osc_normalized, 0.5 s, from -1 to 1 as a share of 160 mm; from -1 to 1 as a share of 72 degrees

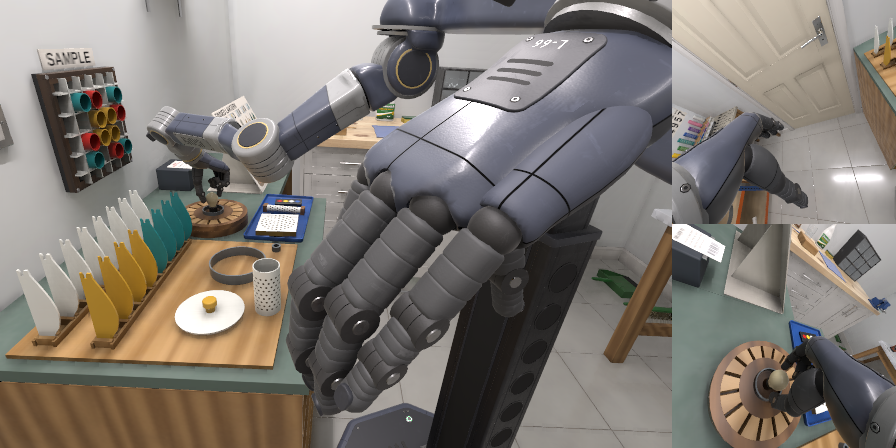R 431 -569 88, 0 0 -100, -78 -63 0, 24, tips 15 20 125, 15 74 126, 6 44 74, -10 40 65, -22 40 59. L 361 311 358, 0 0 -100, -100 0 0, 96, tips 15 12 123, 21 -106 124, 4 -106 125, -13 -107 122, -28 -104 102. Base. Camera 461 433 485, -34 -83 -44, -93 35 5

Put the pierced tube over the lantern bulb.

[-0.073, 0.474, 0.224, 0.000, -0.002, 0.199, 0.03, 0.004, -0.058, 0.000, 0.001, 0.059, 0.000, 0.000, 0.000, 0.000, 0.000, 0.000, 0.000, 0.000, 0.000, 0.000, -0.001, 0.002, 0.000, 0.000, 0.000, 0.000, -1.00, 0.000, 0.000, 0.000, 0.000, 0.000, 0.000, 0.000, 0.000, 0.000, 0.000, 0.000, 0.000, 0.000, 0.000, 0.000, 0.000, 0.000, 0.000]
